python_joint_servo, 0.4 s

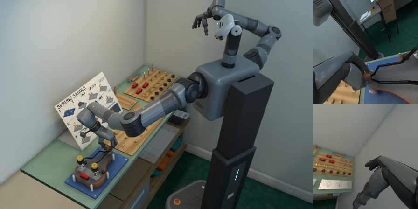R joints 60 87 -32 123 80 -85 53, 549 -256 500, 0 0 -100, 100 0 0, 96, tips 17 -13 122, 29 106 123, 6 107 125, -18 107 121. L joints -12 75 -6 87 104 -98 -132, 286 537 94, -3 1 -100, 58 82 -1, 11, tips 17 -32 123, 25 -58 124, 6 -62 124, -14 -43 56. Torso joints 759. Base. Camera -788 953 1287, 65 -44 -62, -54 -84 3
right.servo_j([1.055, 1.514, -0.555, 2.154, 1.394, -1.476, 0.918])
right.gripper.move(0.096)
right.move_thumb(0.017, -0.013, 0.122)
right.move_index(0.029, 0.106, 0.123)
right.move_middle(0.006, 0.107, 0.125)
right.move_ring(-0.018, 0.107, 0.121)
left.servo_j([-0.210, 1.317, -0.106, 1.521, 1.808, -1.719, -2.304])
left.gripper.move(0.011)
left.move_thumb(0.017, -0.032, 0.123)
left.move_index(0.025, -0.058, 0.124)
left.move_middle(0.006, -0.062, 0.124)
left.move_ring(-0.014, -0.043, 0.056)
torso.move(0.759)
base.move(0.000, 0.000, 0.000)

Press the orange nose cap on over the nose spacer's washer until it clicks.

right.servo_j([1.055, 1.516, -0.552, 2.153, 1.398, -1.476, 0.916])
left.servo_j([-0.233, 1.332, -0.084, 1.545, 1.826, -1.720, -2.291])
left.gripper.move(0.000)
left.move_thumb(0.022, -0.065, 0.108)
left.move_index(0.024, -0.041, 0.116)
left.move_middle(0.006, -0.046, 0.116)
left.move_ring(-0.013, -0.042, 0.057)
